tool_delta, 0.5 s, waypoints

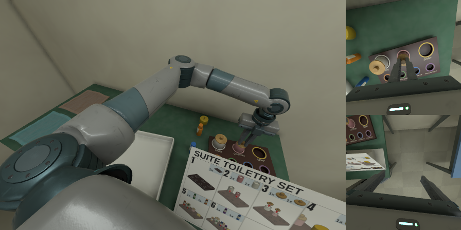R 570 229 -123, 0 100 0, 82 0 -57, 128. L 341 516 312, 0 100 0, 92 0 -39, 17. Base. Head 34 46. Camera 602, 0 72 70, 100 0 0

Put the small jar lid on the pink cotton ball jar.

R501499500500500500500 L500499501500500500513 B500500500 E499500
